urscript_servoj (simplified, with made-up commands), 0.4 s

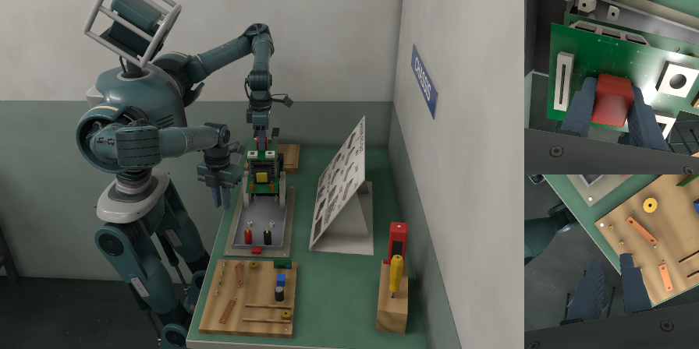R joints 122 45 -122 135 -81 69 6, 313 -162 209, 1 0 -100, 97 -24 1, 18. L joints 111 42 -104 124 -77 82 -90, 355 130 247, -1 0 -100, 19 -98 0, 30. Torso joints 451. Base. Camera 731 -1267 995, -23 83 -51, 97 24 -4
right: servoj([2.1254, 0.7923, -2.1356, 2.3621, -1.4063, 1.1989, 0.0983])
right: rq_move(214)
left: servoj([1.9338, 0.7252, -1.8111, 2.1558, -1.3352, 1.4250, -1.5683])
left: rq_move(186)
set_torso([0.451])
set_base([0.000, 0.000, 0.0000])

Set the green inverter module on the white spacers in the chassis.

right: servoj([2.1263, 0.7925, -2.1344, 2.3643, -1.4059, 1.1987, 0.1005])
left: servoj([1.8857, 0.6852, -1.8393, 2.1746, -1.3984, 1.3736, -1.5724])
left: rq_move(255)
set_base([0.000, 0.000, 0.0001])
